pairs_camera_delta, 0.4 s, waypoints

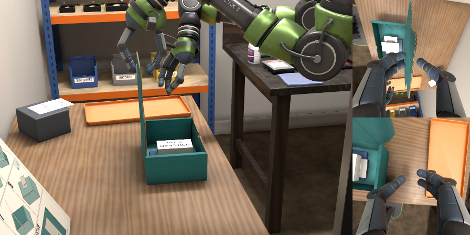R -25 -92 1427, -41 86 31, -34 -45 82, 24, tips 0 -21 146, 12 20 147, -12 21 147. L -81 -119 1138, -12 92 36, -99 -7 -16, 22, tips 0 20 146, 12 -19 147, -12 -19 147. Base. Camera 596, -2 -92 -38

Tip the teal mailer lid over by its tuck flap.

R: position x=+0 y=+0 z=+0 thumb thumb_x=+0 thumb_y=+0 thumb_z=+0 index index_x=+0 index_y=+0 index_z=+0 middle middle_x=+0 middle_y=+0 middle_z=+0 | L: position x=+0 y=+1 z=+1 grip=-18 thumb thumb_x=+0 thumb_y=-9 thumb_z=+0 index index_x=+0 index_y=+10 index_z=+0 middle middle_x=+0 middle_y=+10 middle_z=+0 | base forward=+0 left=+0 turn_left=+0.0
